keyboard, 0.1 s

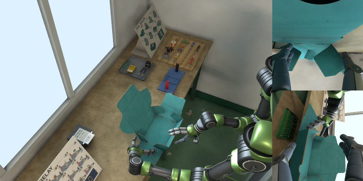R 223 1328 808, -93 34 -16, -34 -94 -5, 119, tips 0 -69 145, 12 67 147, -12 67 147. L 50 1407 809, 50 53 69, -79 -4 61, 126, tips 0 76 145, 12 -73 147, -12 -74 147. Base. Camera 2243, 0 75 67, 100 0 0

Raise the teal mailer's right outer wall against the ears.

R> x1
